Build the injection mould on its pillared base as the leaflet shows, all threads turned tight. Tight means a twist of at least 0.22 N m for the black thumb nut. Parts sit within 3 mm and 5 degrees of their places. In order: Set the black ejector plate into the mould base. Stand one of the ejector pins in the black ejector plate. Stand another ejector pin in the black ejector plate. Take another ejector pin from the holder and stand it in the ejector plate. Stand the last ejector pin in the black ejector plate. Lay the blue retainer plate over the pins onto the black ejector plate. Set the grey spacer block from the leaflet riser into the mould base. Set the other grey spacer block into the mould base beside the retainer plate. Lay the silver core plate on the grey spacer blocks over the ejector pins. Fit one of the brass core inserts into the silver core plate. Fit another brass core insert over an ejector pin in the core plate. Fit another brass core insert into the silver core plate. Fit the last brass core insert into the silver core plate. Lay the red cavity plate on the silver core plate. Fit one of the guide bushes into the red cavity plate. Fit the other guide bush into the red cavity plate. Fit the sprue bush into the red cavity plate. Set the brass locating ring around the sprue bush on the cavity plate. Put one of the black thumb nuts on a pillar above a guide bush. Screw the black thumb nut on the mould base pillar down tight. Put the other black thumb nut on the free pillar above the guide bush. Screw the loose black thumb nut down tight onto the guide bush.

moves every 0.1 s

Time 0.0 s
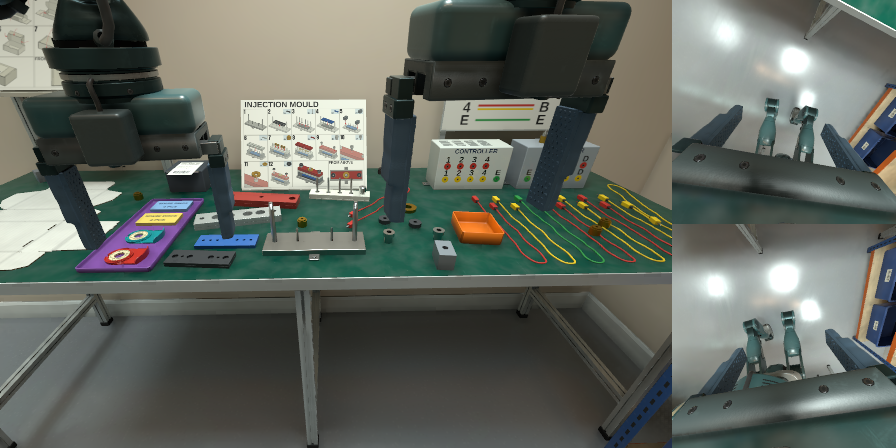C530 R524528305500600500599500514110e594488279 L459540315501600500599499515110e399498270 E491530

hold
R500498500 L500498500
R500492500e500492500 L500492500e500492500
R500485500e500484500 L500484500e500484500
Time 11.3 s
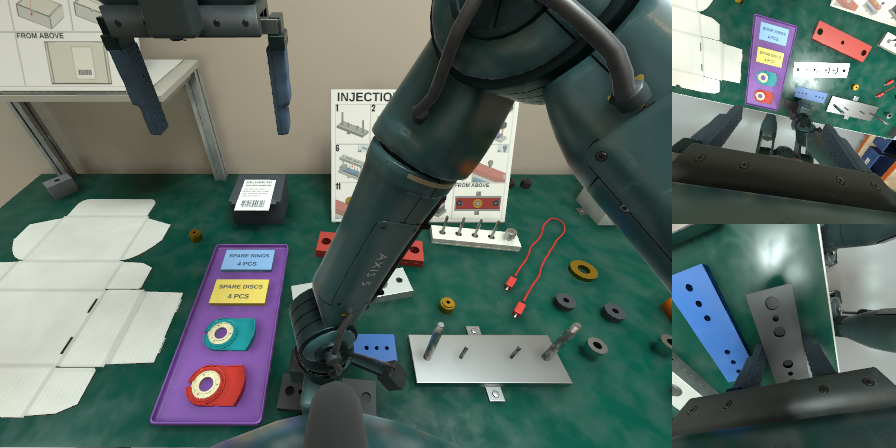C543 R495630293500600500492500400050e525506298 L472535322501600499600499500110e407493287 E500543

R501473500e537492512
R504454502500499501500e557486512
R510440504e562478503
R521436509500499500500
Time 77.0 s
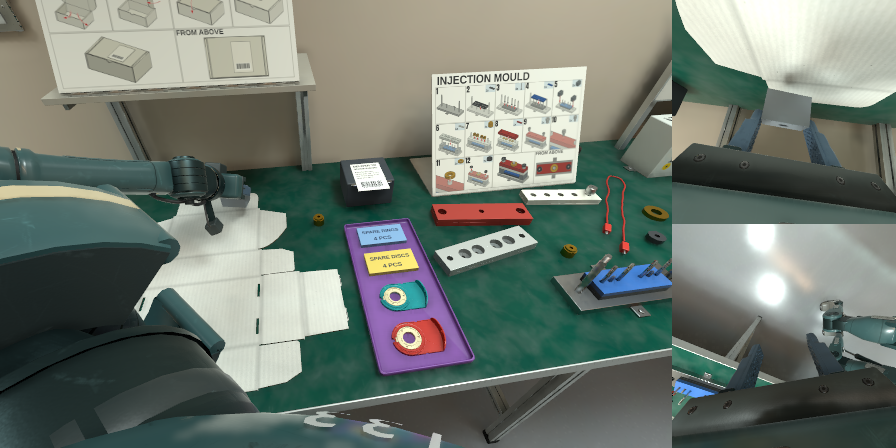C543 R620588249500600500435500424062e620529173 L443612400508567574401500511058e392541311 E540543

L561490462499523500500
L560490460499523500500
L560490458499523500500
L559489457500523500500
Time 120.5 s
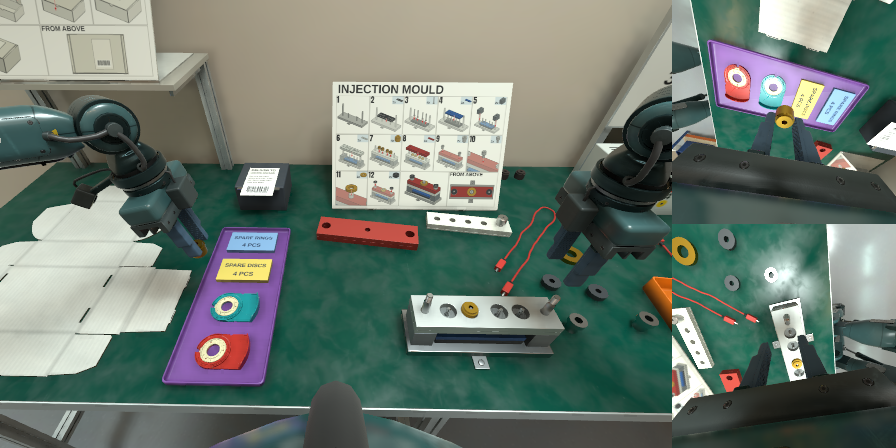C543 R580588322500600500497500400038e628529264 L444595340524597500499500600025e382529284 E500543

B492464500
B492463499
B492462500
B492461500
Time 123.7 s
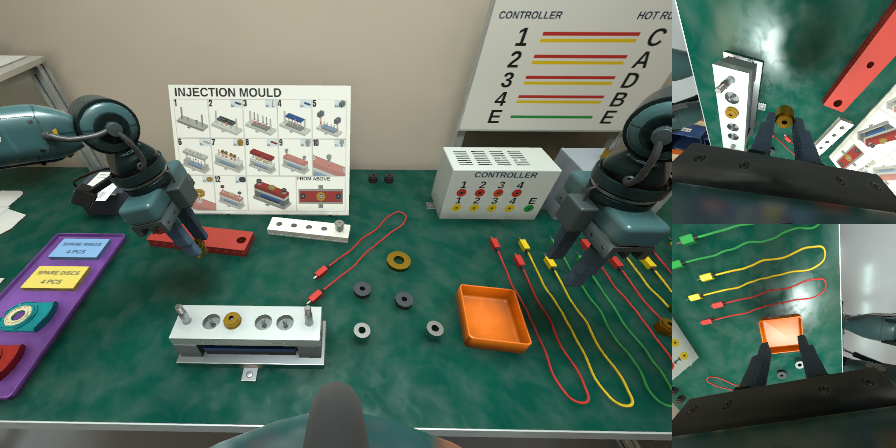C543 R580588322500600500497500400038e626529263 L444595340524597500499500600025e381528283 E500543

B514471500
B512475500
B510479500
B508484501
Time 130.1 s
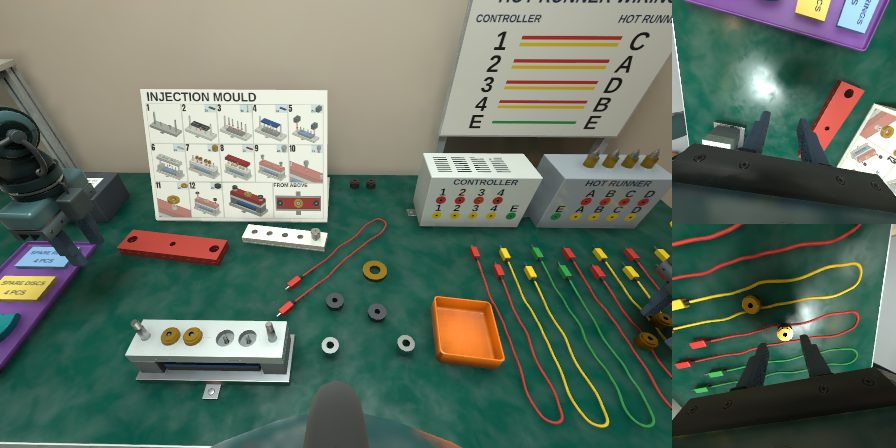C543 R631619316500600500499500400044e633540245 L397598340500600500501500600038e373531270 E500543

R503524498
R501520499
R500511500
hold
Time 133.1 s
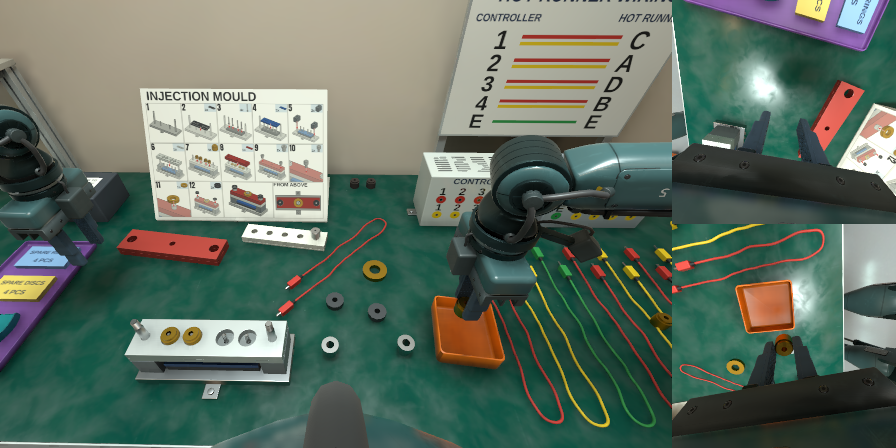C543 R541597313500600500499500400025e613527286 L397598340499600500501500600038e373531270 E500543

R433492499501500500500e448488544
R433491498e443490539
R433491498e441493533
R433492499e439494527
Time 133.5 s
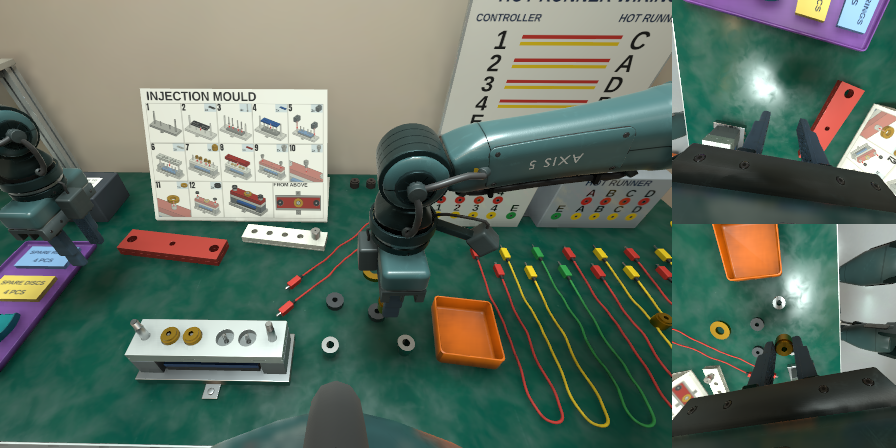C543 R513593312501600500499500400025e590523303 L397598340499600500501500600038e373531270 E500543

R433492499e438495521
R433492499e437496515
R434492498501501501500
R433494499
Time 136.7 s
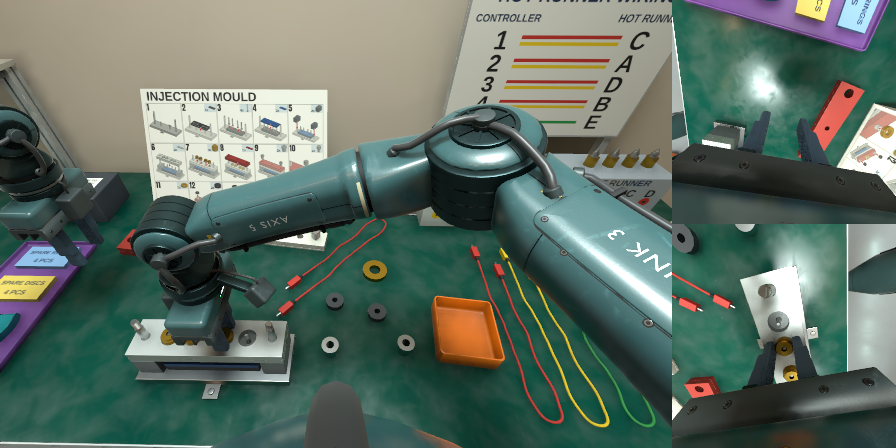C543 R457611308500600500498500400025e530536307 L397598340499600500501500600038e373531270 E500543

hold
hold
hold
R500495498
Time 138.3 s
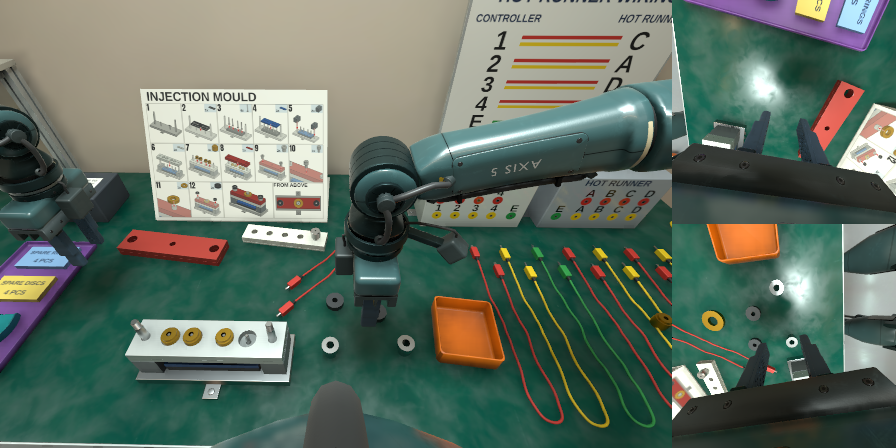C543 R513598313499600500498500400044e586524305 L397598340500600500501500600038e373531270 E500543

R566507505
R566507505499499499500
R566507505e551505460
R565507505e546506457
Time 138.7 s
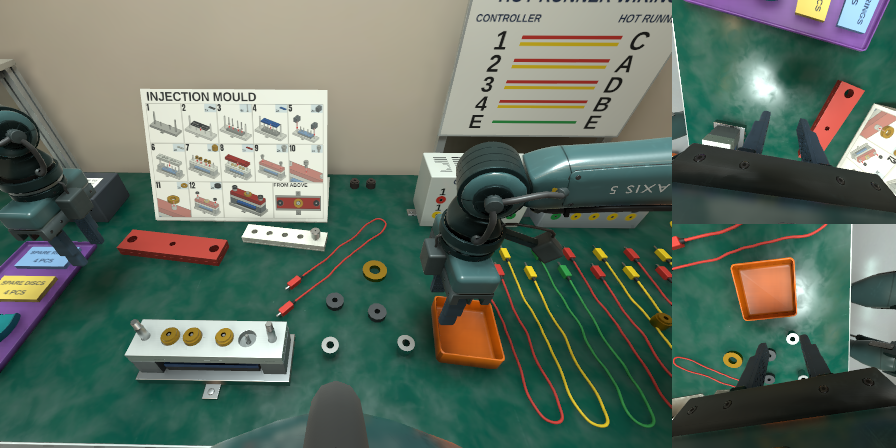C543 R541601315499600500499500400044e610527290 L397598340500600500501500600038e373531270 E500543

R565506505500500500500e540509455
R565506505e535510454
R565507505e529510455
R565507505e523511458
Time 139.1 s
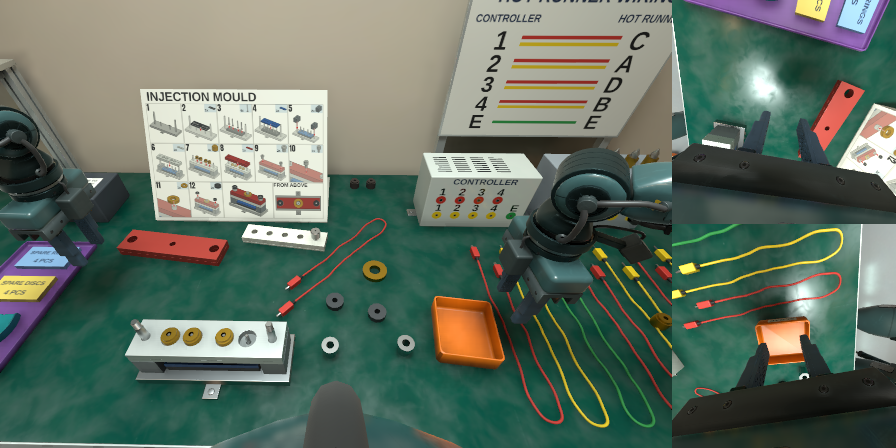C543 R568603318499600500499500400044e625531270 L397598340500600500501500600038e373531270 E500543

R565507505e518510461
R565507505e514510465
R565507505e510508469
R565506506500499500500
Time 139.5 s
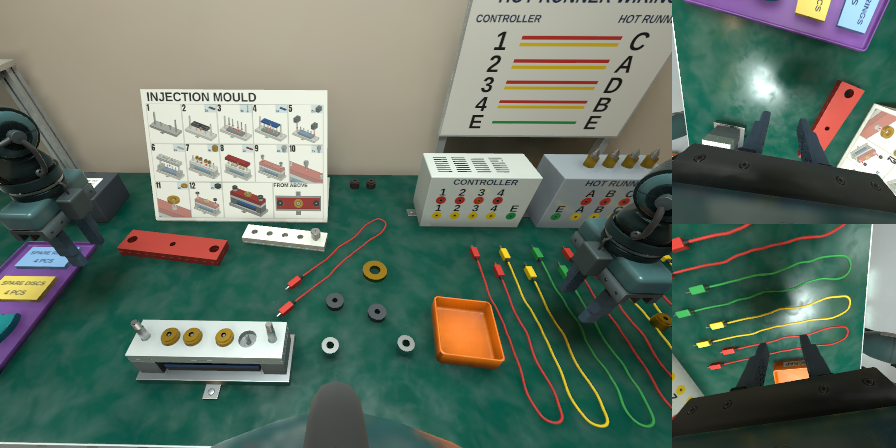C543 R592606319499600500499500400044e631535255 L397598340500600500501500600038e373531270 E500543

R565506506
R565507506
R565509506
R563512506
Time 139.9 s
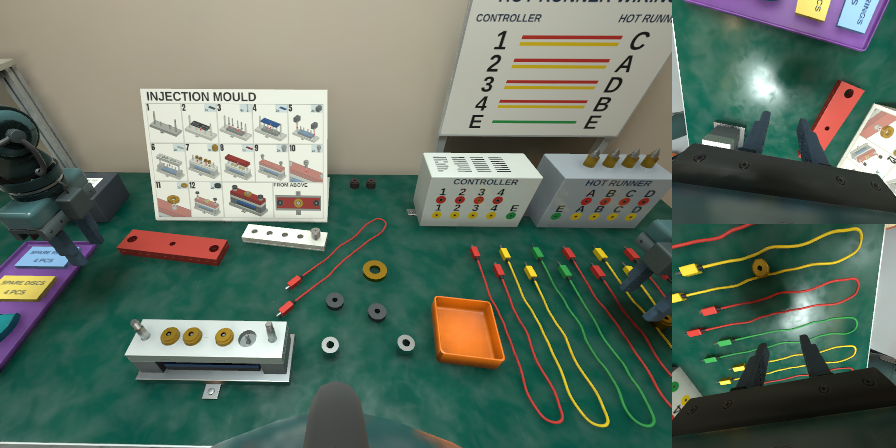C543 R620609322499600500499500400044e633537249 L397598340500600500501500600038e373531270 E500543

R559515505
R546517504
R529519504
R514516503
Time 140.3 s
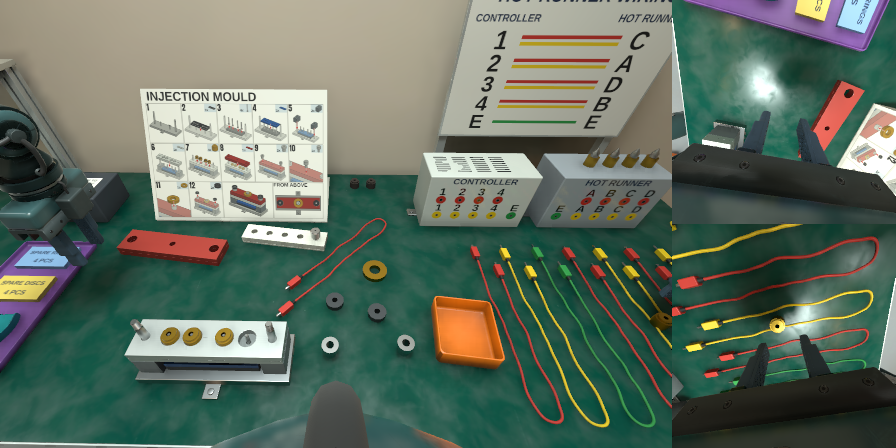C543 R643616323499600500499500400044e632539252 L397598340500600500501500600038e373531270 E500543

hold
R501502501
hold
hold
hold
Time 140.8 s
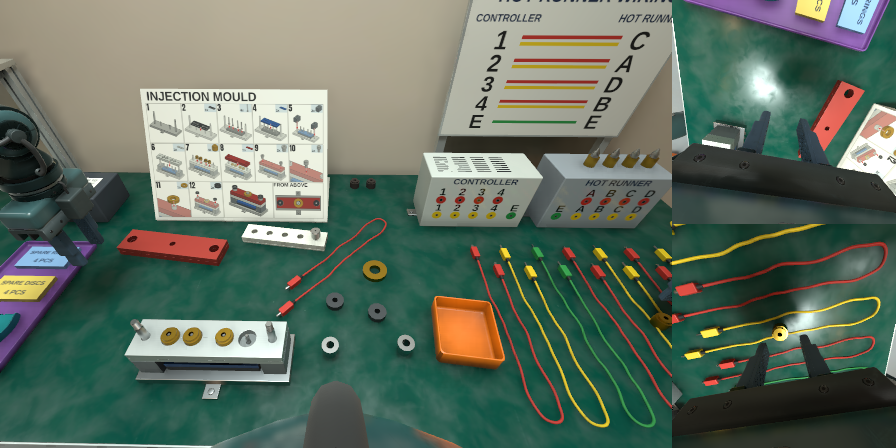C543 R644618324500600500499500400044e632539253 L397598340500600500501500600038e373531270 E500543

hold
R502509502
R504519504e497501514
R504523504e497500515
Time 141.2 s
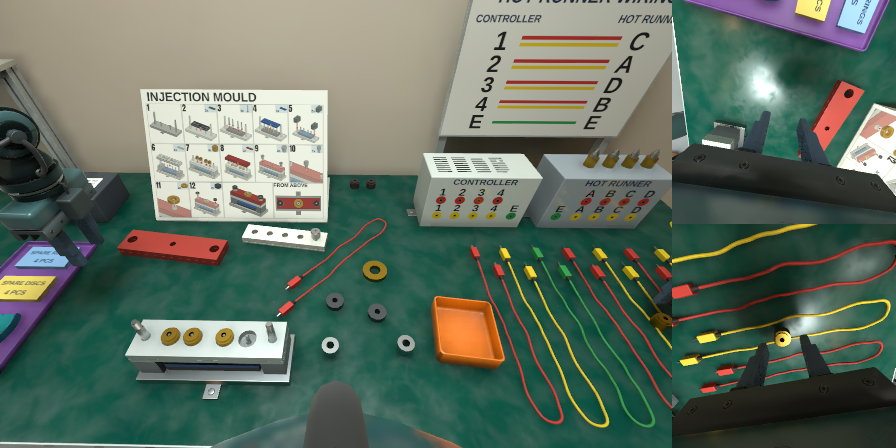C543 R645624325500600500499500400044e631540256 L397598340500600500501500600038e373532270 E500543

R502519502e497501512
R501511500e498503505
Re500502501
hold
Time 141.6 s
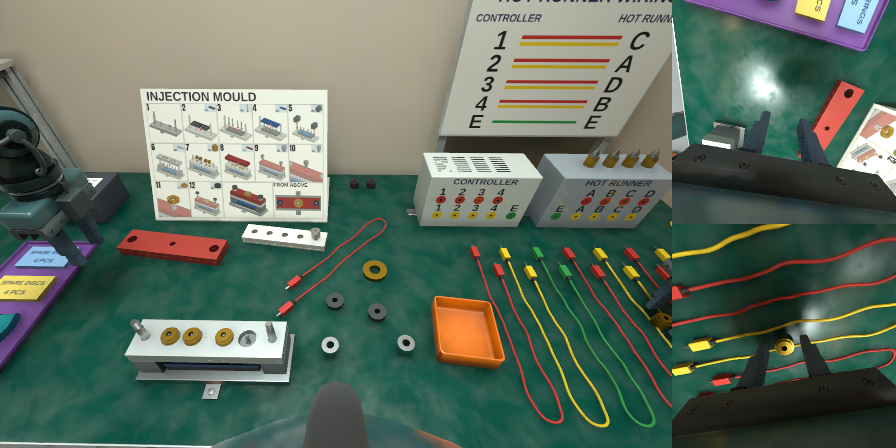C543 R646627325500600500499500400044e630540259 L397598340500600500501500600038e373531270 E500543

hold
hold
R500500500500500500460
R500500500500500500460
R500500500500500500460
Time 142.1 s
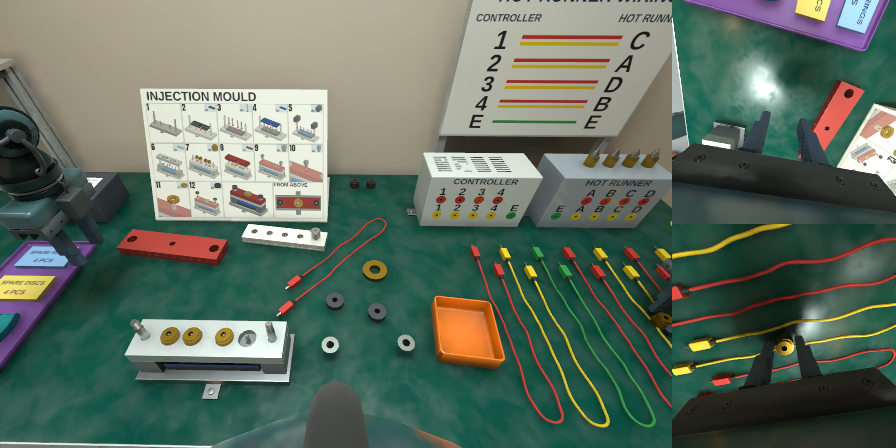C543 R646627325500600500499500400027e630540259 L397598340500600500501500600038e373531270 E500543

hold
hold
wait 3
R500487500
R496473500
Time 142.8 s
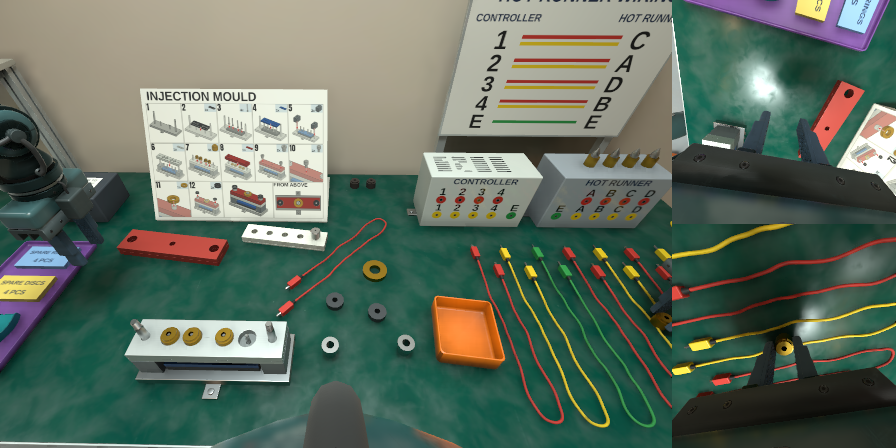C543 R646626325500600500499500400025e630539258 L397598340499600500501500600038e373531270 E500543

R483460499
R467456497
R452461496
R441471495
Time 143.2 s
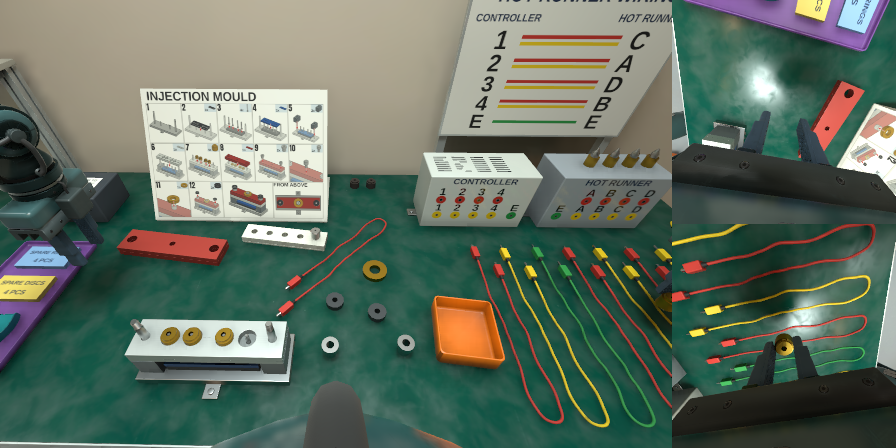C543 R633609324500600500499500400025e632537250 L397598340500600500501500600038e373531270 E500543

R435481494
R432488493
R431491493
R431492493e494491520
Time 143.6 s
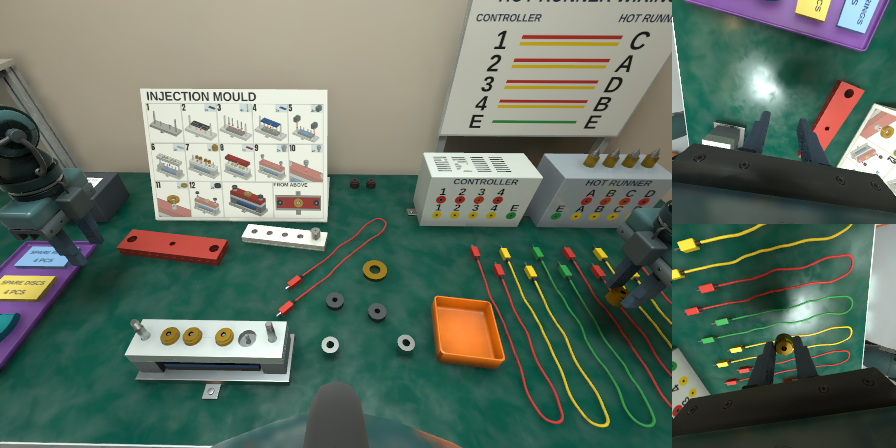C543 R609603322500600500499500400025e632536251 L397598340499600500501500600038e373531270 E500543

R430492494e492489527
R430492494500501500500e489486532
R431493493
R432492494
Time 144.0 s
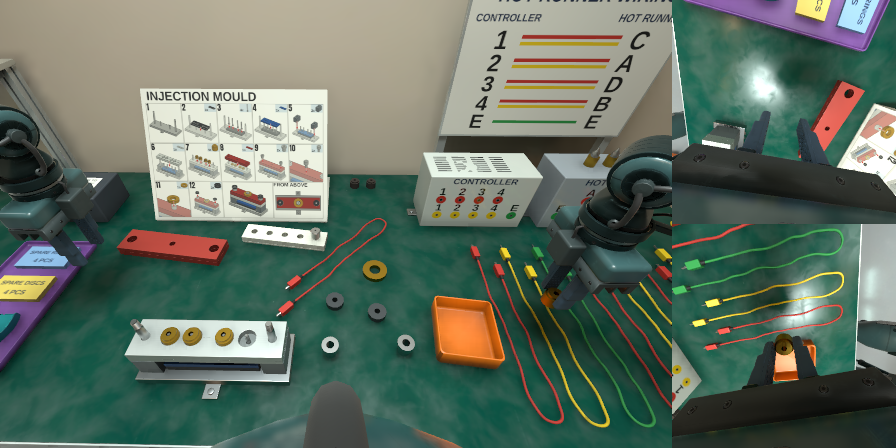C543 R577599319501600500498500400025e628531264 L397598340499600500501500600038e373531270 E500543

R431492494
R431493493
R431492494e463486547
R431492494e456484546
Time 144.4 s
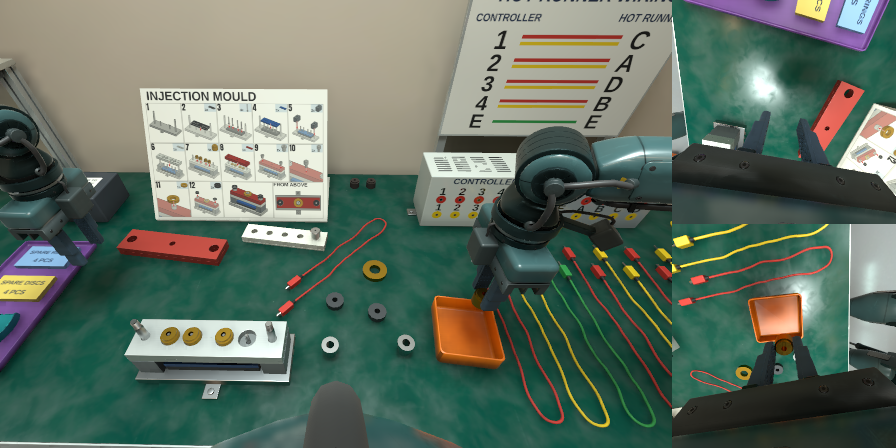C543 R548596316500600500499500400025e615526284 L397598340499600500501500600038e373531270 E500543

R431492494
R431492494
R432492494
R432492494501501500500e439491529
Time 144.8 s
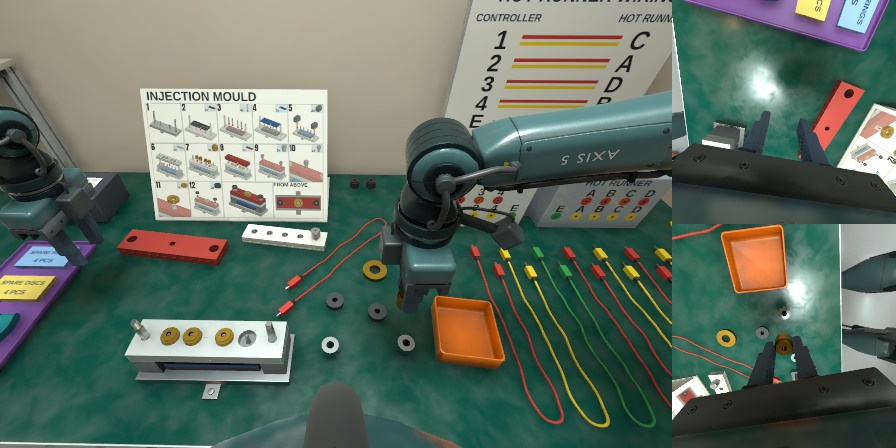C543 R520593313500600499499499400025e592521301 L397598340499600500501500600038e373531270 E500543

R431492494e435493524
R431492495e435496518
R431494494e434499512
R432496494e435501506
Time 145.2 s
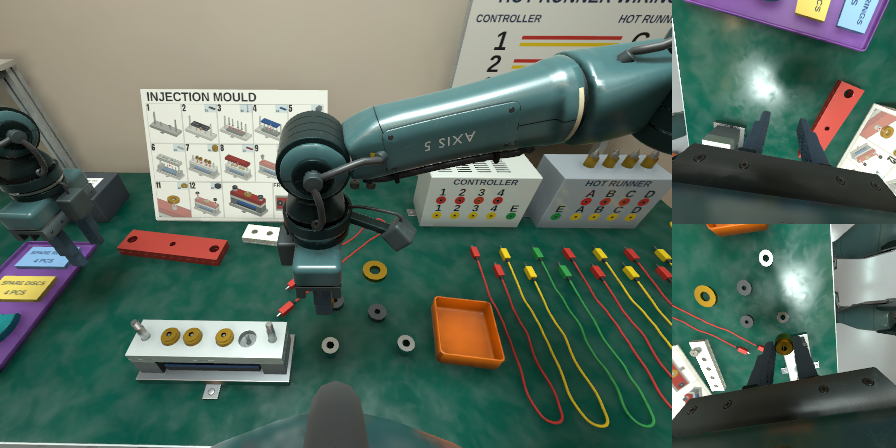C543 R491590310501600500498500400025e564519309 L397598340499600500501500600038e373531270 E500543

R434502494e437505501
R441509495e443509497
R459516497
R478519500
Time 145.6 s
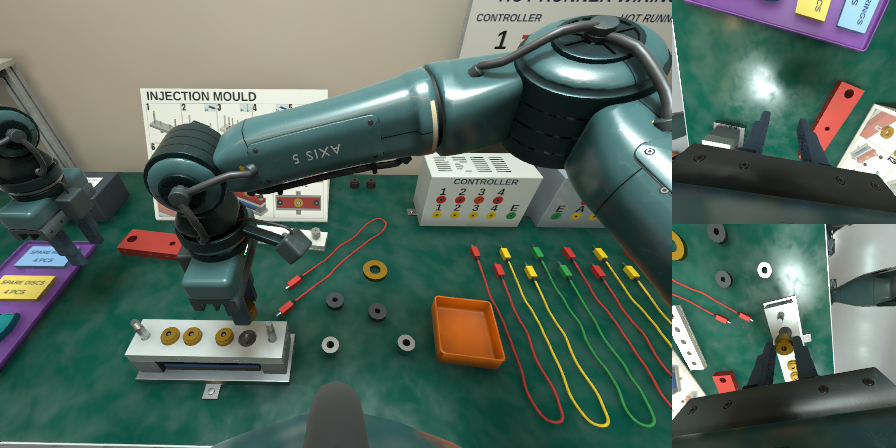C543 R467593307501600499498499400025e541522309 L397598340499600500501500600038e373531270 E500543

R492514501
R498506501
hold
hold
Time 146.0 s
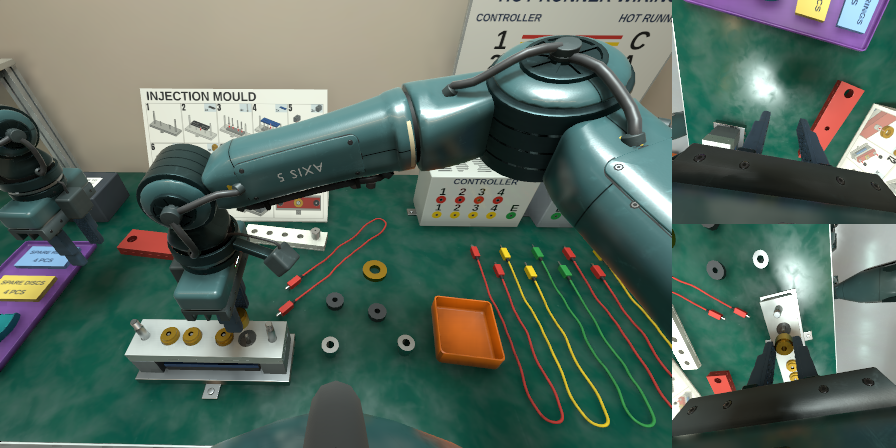C543 R465597308500600500498500400025e539525309 L397598340500600500501500600038e373531270 E500543

hold
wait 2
R499509501
R499518501
R499522500
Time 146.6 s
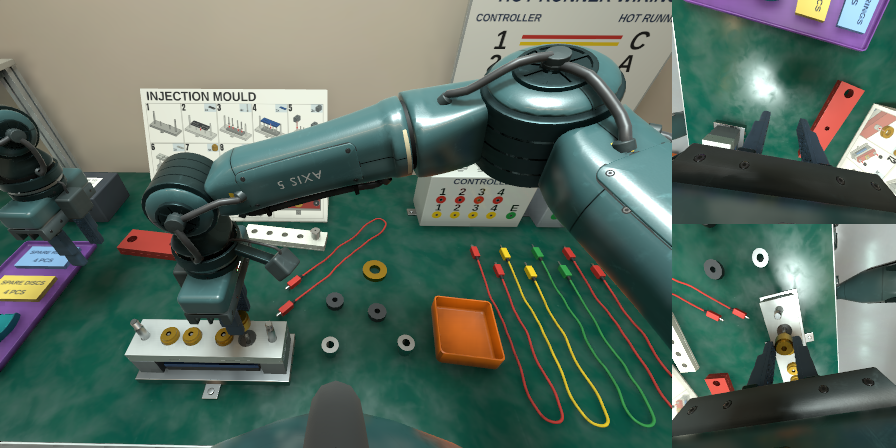C543 R465600308500600500498500400025e538527309 L397598340500600500501500600038e373531270 E500543

R500518500
R502513499
R503509499
R502507500
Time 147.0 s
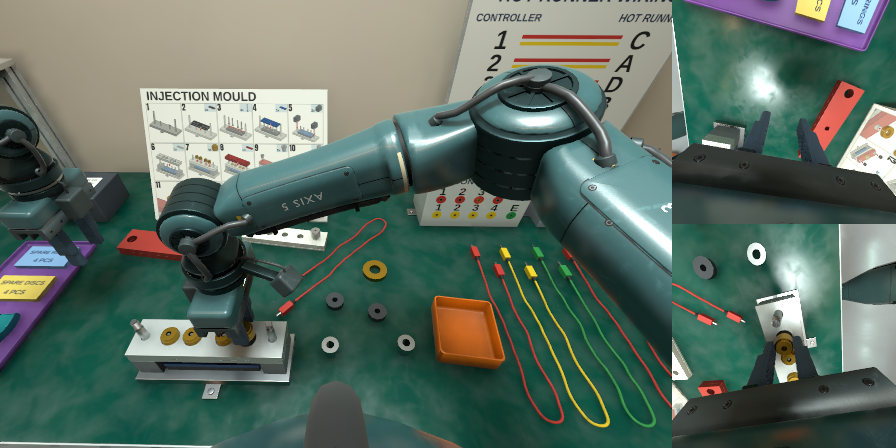C543 R465606308500600500498500400025e538530309 L397598340500600500501500600038e373531270 E500543

R500507500
R499508500
R499508500
R500508500
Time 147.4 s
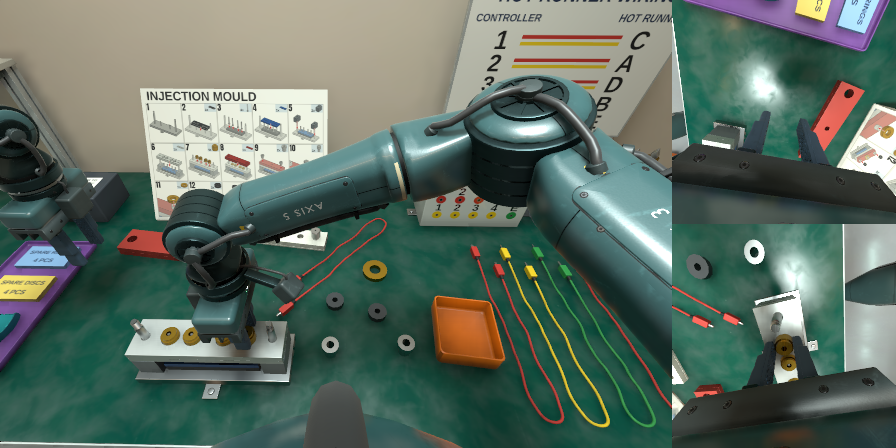C543 R465610308500600500498500400025e537532309 L397598340500600500501500600038e373531270 E500543

R500507500
hold
hold
hold
R500502500500500500513
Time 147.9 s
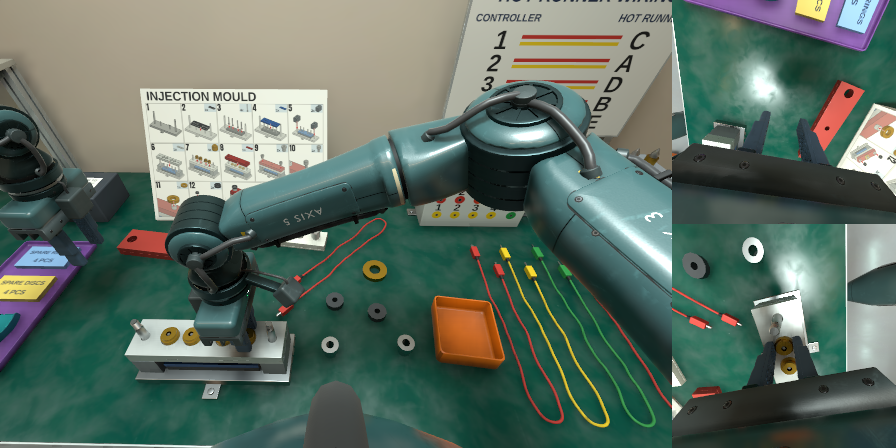C543 R465611308500600500498500400025e537533309 L397598340499600500501500600038e373531270 E500543

hold
hold
hold
R500494500 L502502505500501500538
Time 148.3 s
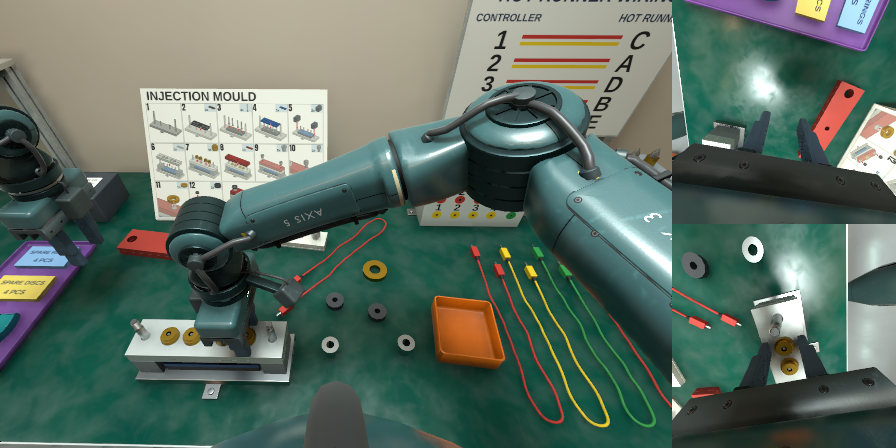C543 R465612308500600500498500400038e537533309 L397598340500600500501500600038e373531270 E500543

R500483500 L505506513500502500500
R505469501 L509511523500504500500e513498522
R512457502 L513515532500506500500e520498531
R526455503 L515518538500507500500
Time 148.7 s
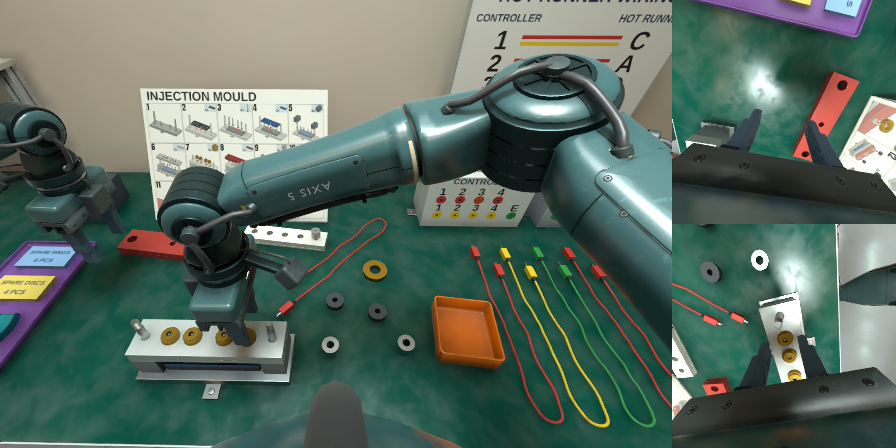C543 R467603308500600500498500400038e541526309 L400601347500600500505500600061e378531279 E500543

R543463505 L516521540500507500500
R556477507 L515524539501506500500
R562489508 L514525536501504500500
R564499507 L511525528
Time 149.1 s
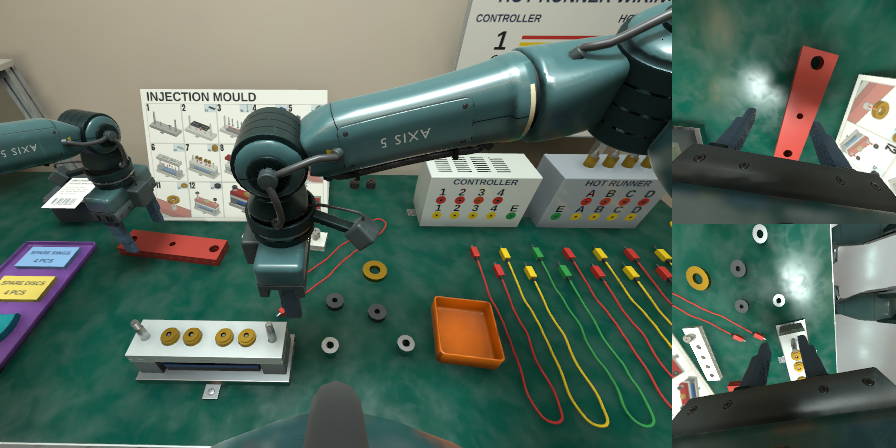C543 R488589311499600500498500400038e563519309 L407612365500600499515501599076e391537294 E500543

R565504507 L507522518
R565507507 L503515508
R565508508e560503478 L501507503
R564508508499500500500e557503473
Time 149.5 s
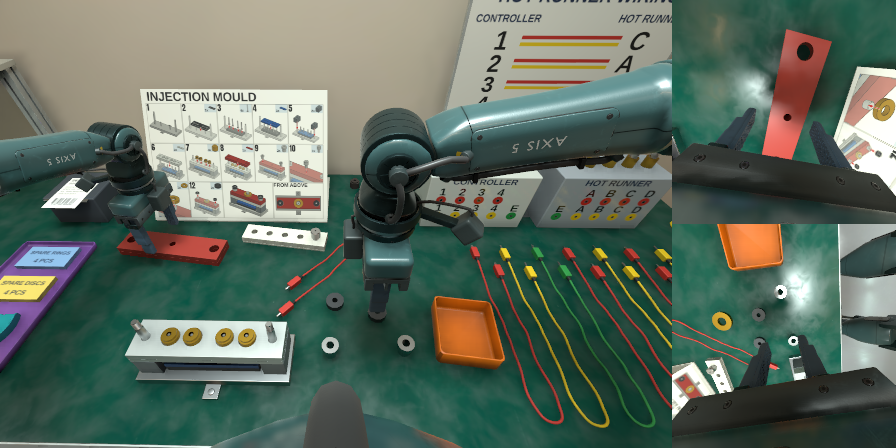C543 R515591314499600500498500400038e589520302 L409619369500600500515500599076e397541299 E500543

R564507507e554507469
R564507507e550510466
R564507507
R564507508
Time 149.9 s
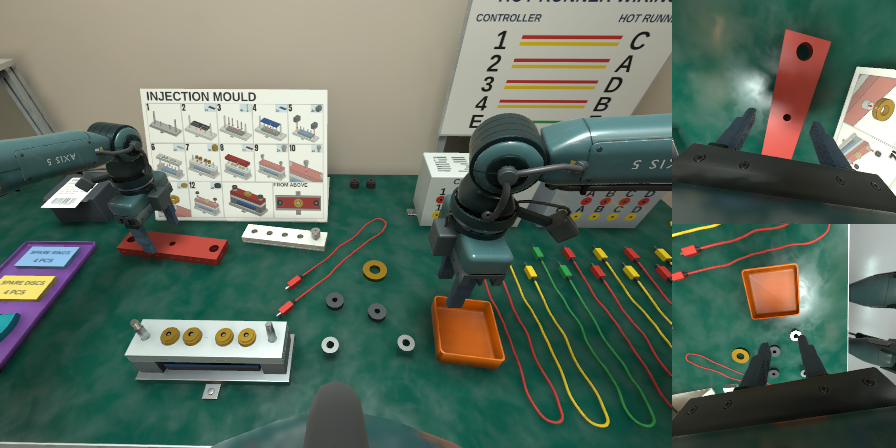C543 R542594317499600500498500400038e611524288 L409619369500600500515500599076e397541299 E500543

R563508507
R562508507
R560507507
R552506506e517506470
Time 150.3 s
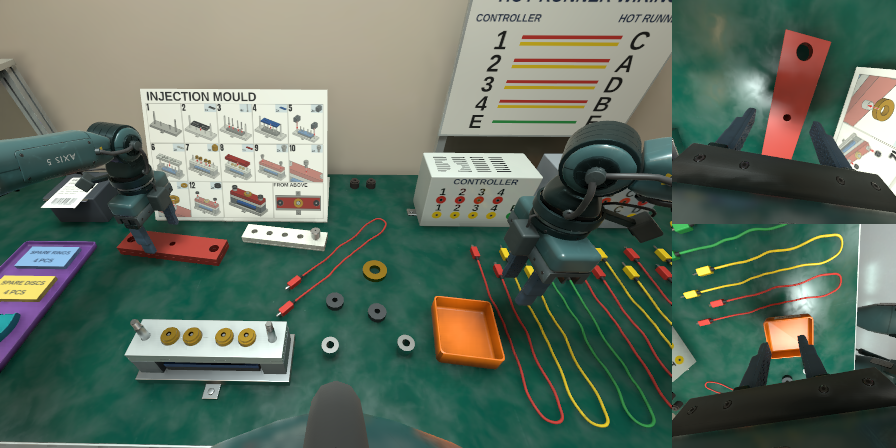C543 R568597321499600500498500400038e624530271 L409619369500600500515500599076e397541299 E500543

R538504504
R522502503
R510501502
hold
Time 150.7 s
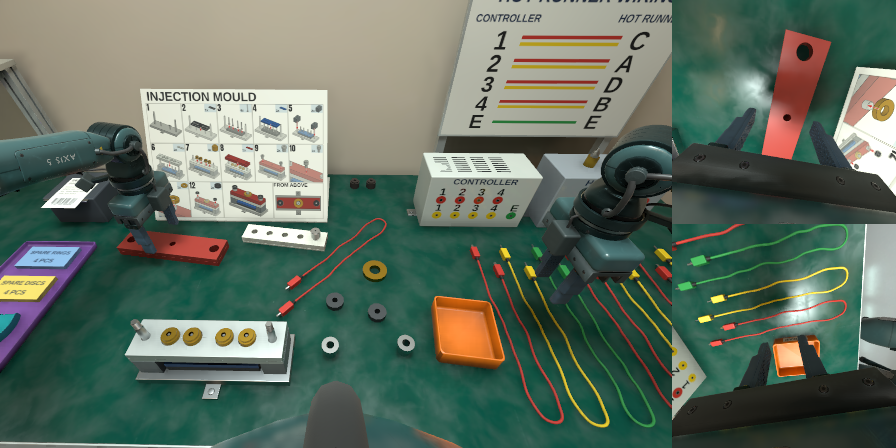C543 R580598322500600500498500400038e627531264 L409619369500600500515500599076e397541299 E500543

hold
hold
R499500500499500500500
hold
R500500500
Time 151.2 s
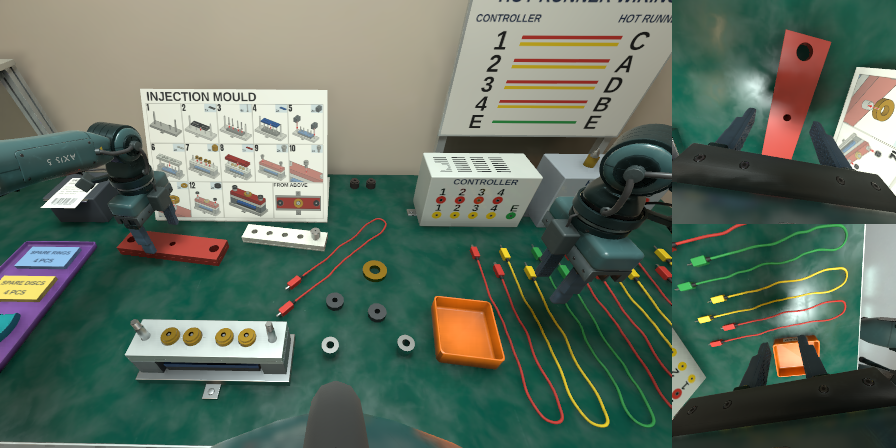C543 R580598322500600500498500400038e627531265 L409619369500600500515500599076e397541299 E500543

hold
L501504501
L504511503
L506517504
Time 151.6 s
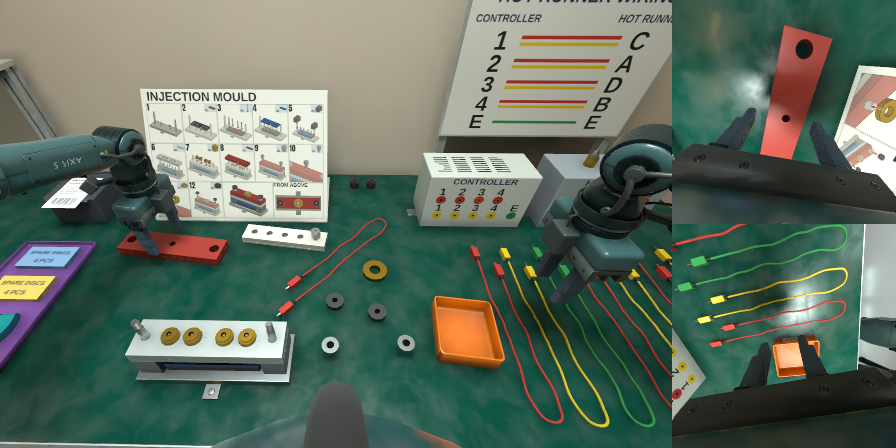C543 R580598322500600500498500400038e627531265 L410622370500600500515500599076e398542299 E500543

L505520504
L502519503
L501517501
L500512500
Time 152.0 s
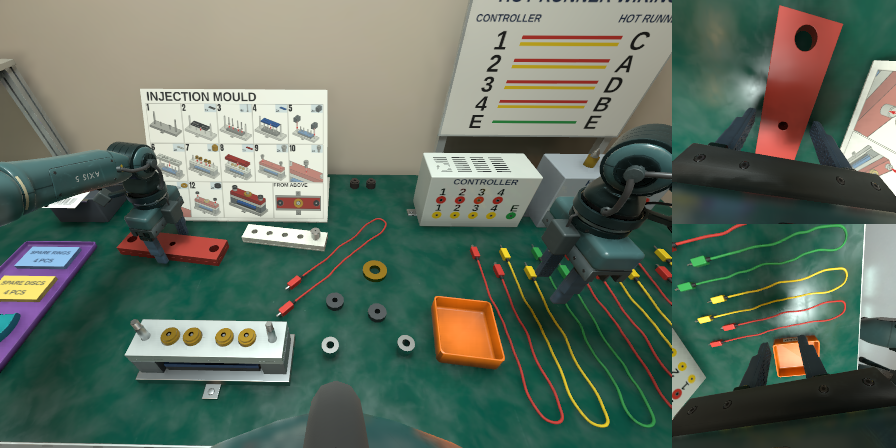C543 R580598322500600500498500400038e627531265 L411629371500600500515500599076e402547301 E500543

hold
hold
L500500500500500500460
L500500500500500500460
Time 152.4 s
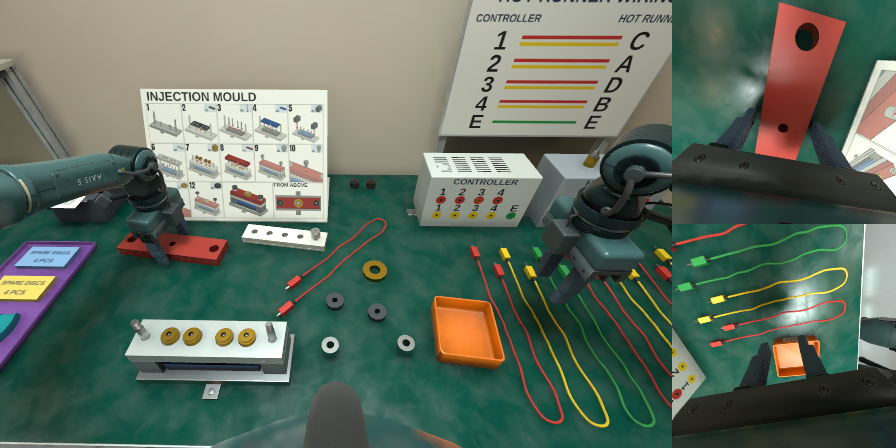C543 R580598322500600500498500400038e627531265 L411630371500600500515500599071e402548301 E500543

L500500500500500500460
L500500500500500500460
L500500500500500500460
L500500500500500500490
L500500500500500500490
L500500500500500500490
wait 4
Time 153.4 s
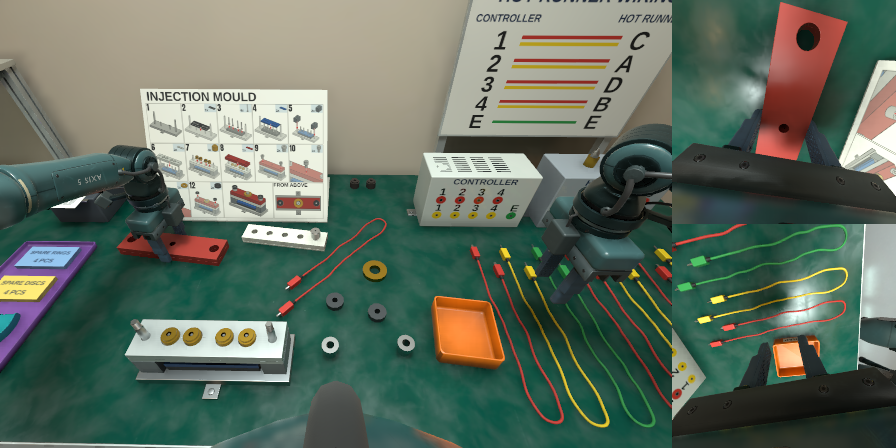C543 R580598322500600500498500400038e627531265 L411630371500600500515500599058e402548301 E500543

L500489500
L502476499500499500500
L508459493501498500500
L517450484500497500500
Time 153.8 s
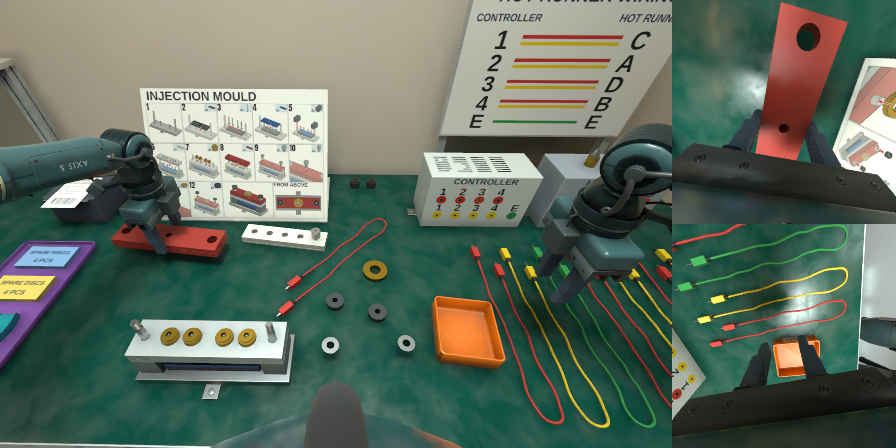C543 R580598322500600499498499400038e627531265 L413622369500600500514500599058e399543299 E500543

L526453473500497500500e478467484
L534461465500497500500e480472483
L540470459500496499500e484477485
L542475457500496499500e488482487
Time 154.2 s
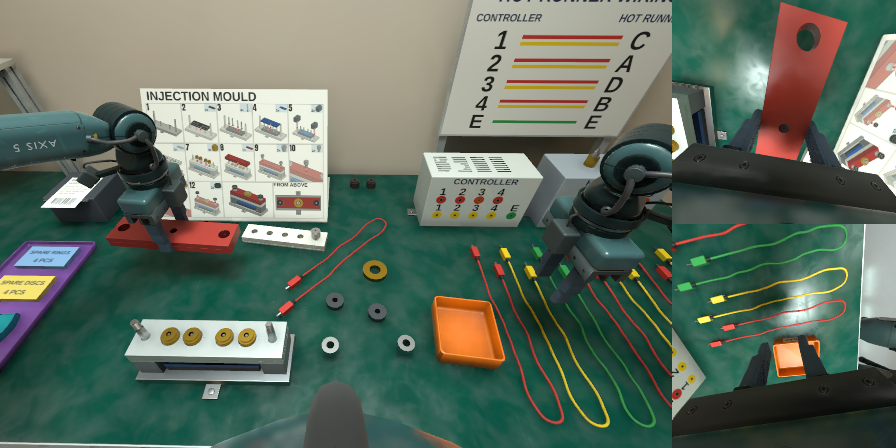C543 R580598322500600499498499400038e627531265 L427605354500600500508500600058e390531292 E500543

L544479456500496499500e493485491
L544482456500497500500e497486494
L543483457499497499500
L539484460499497499500
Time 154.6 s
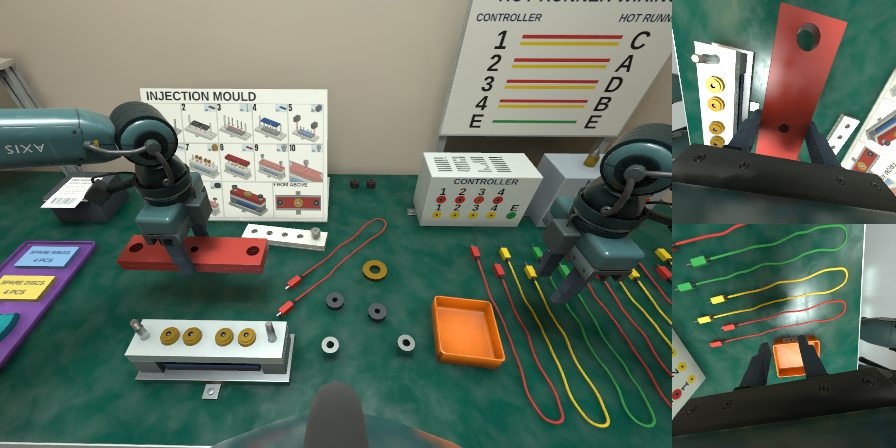C543 R580598322500600499498499400038e627531265 L445598336500600500503500600058e388525289 E500543

L531487469
L522491479500499500500
L512494489
hold
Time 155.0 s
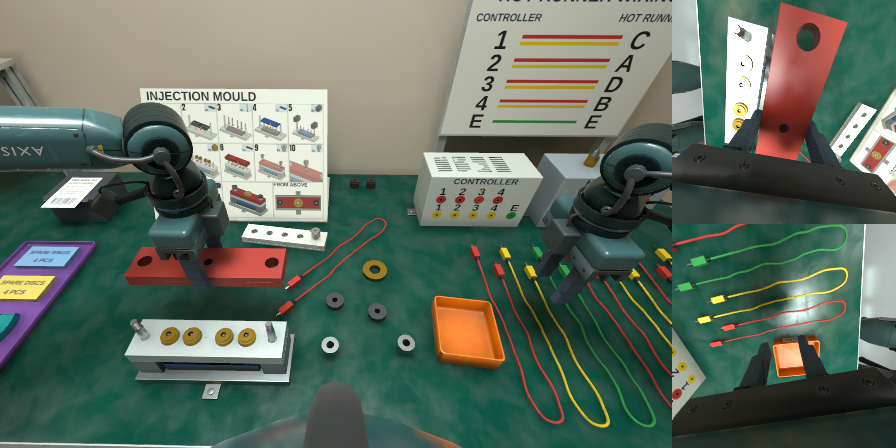C543 R580598322500600499498499400038e627531265 L452595328500600500502500600058e389523290 E500543

hold
hold
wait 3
L501499487
L502500474
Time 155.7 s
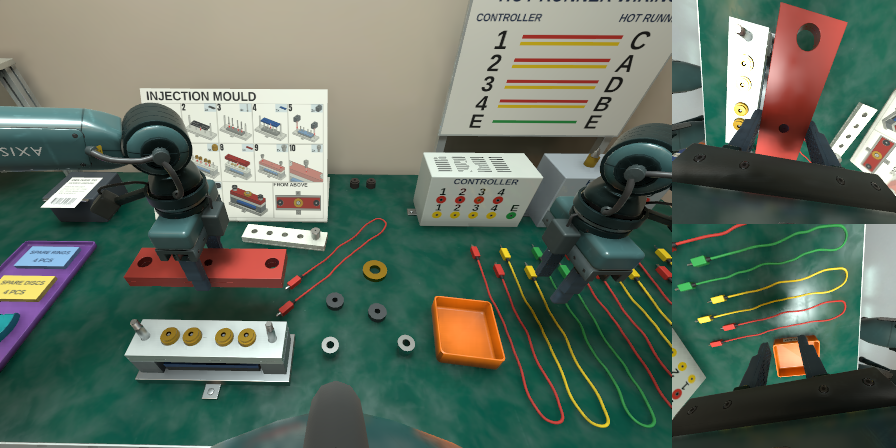C543 R580598322500600499498499400038e627531265 L452595326500600500502500600058e389523289 E500543

L503500463
L503501460e490498489
L502505467e492501492
L500509479e496502496
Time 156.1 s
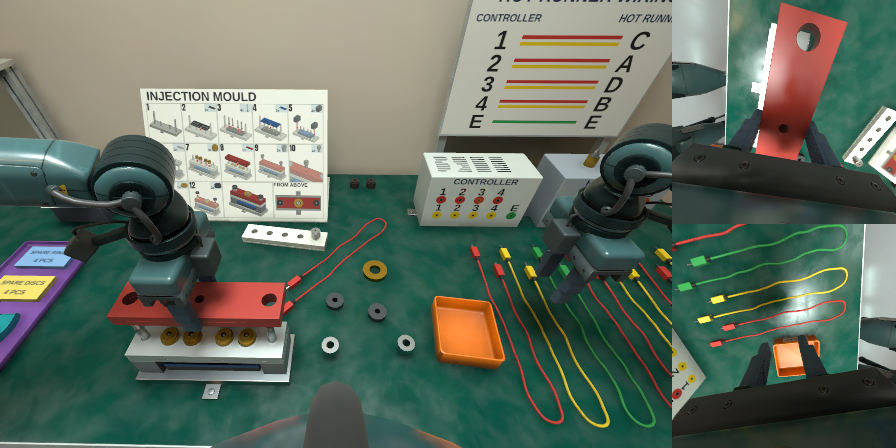C543 R580598322500600500498500400038e627531265 L453597312500600500502500600058e385524286 E500543

L498509489
L497507495
L499505498
L501507500
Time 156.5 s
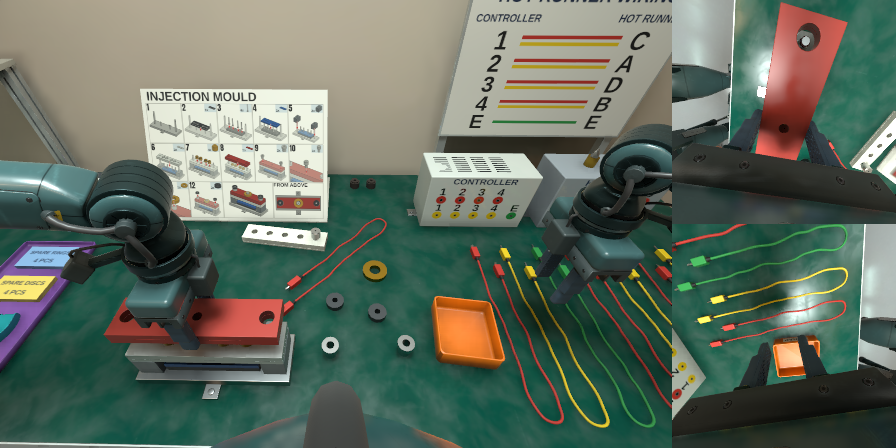C543 R580598322500600499498499400038e627531265 L452601308500600500502500600058e384525285 E500543

L501512501
L500517500
L500517499
L500512500
